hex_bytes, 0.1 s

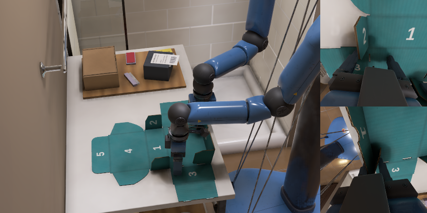R 120 1171 1300, -2 100 0, -99 -2 -12, 30. L 27 1192 1113, -3 100 0, 6 0 100, 86. Base. Camera 2057, -2 64 77, 100 3 0

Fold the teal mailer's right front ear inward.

800800800800800800B938008008008008008000E5800800800
